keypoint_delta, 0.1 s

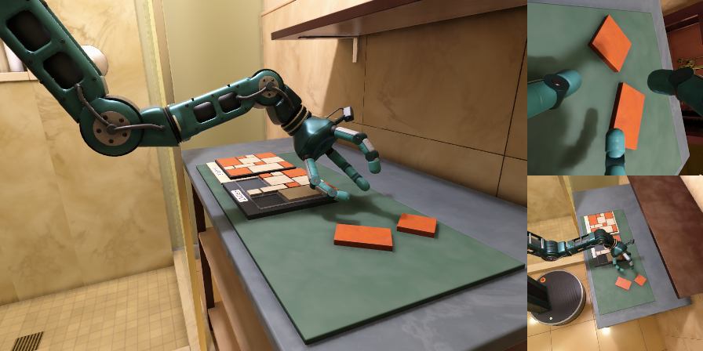R 161 197 539, 58 57 -58, -41 -41 -82, 63, tips 0 -40 153, 34 19 153, -35 20 152. Base. Camera 271, -1 31 95, 100 5 0

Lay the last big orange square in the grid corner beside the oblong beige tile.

R533506465509500521520495508t500499500i499499500m500500500 B500500500
